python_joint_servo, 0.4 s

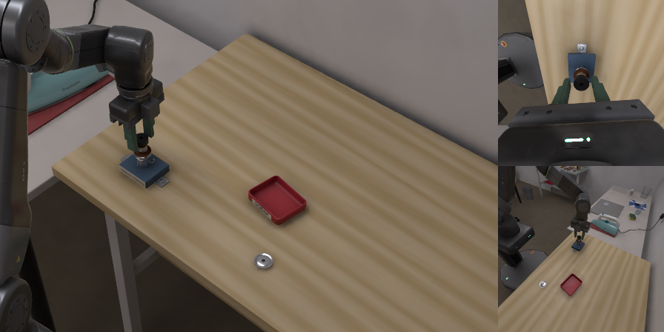R joints -19 40 82 0 58 110, 571 107 97, 0 0 -100, 100 -2 0, 40. Torso joints 414. Camera -334 -731 1254, 59 38 -71, 55 -84 1
arm.servo_j([-0.330, 0.702, 1.429, 0.003, 1.014, 1.919])
arm.gripper.move(0.040)
torso.move(0.414)

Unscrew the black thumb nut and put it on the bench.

arm.servo_j([-0.329, 0.700, 1.427, 0.004, 1.016, 2.355])
arm.gripper.move(0.004)
